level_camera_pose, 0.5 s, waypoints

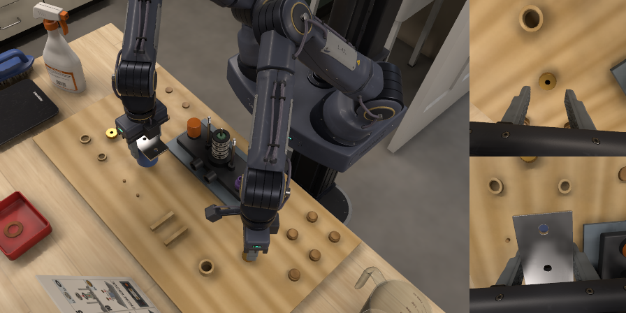R -154 923 693, 0 100 0, 73 0 69, 54. L 96 932 448, 0 100 0, -1 0 100, 46. Base. Camera 1014, 5 81 59, 100 -6 0
R461731423500600500573500569054 L524733362500600500499500600046 B500500500

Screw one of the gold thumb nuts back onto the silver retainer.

R488696424500600500573500569044
